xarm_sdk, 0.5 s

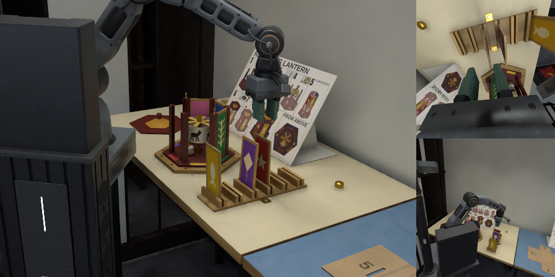R 65 -487 1017, 1 0 -100, -60 80 0, 30. Base. Camera -1200 -533 1449, 92 14 -37, 16 -99 2
arm.set_servo_cartesian([64.8, -487.2, 1017.3, -179.9, 0.4, -143.1])
arm.set_gripper_position(271)
base.move(0.0, 0.0, 0.0)

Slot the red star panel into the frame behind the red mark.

arm.set_servo_cartesian([59.4, -493.0, 994.1, -179.5, 0.1, -140.6])
base.move(-0.1, 0.0, 0.0)
